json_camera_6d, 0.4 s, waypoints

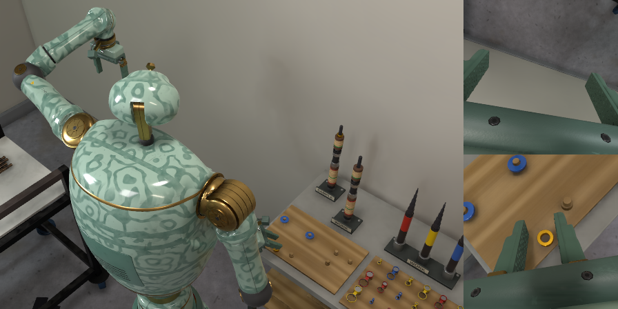R 154 298 1819, 75 35 56, 22 67 -71, 31. L -411 -275 1822, 1 72 69, -84 -37 40, 110. Base. Camera 1536, -1 -72 -69
{"right": {"position": [0.154, 0.298, 1.819], "rotation": [0.620, -0.660, -0.423, 0.224, 0.666, -0.711], "gripper": 0.031}, "left": {"position": [-0.411, -0.275, 1.822], "rotation": [-0.545, 0.586, -0.600, -0.838, -0.369, 0.401], "gripper": 0.110}, "base": [0.000, 0.000, 0.000]}

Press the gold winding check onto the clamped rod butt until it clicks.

{"right": {"position": [0.153, 0.309, 1.831], "rotation": [0.621, -0.661, -0.422, 0.223, 0.665, -0.713], "gripper": 0.031}, "left": {"position": [-0.411, -0.275, 1.822], "rotation": [-0.545, 0.586, -0.600, -0.838, -0.369, 0.401], "gripper": 0.110}, "base": [0.000, 0.000, 0.000]}
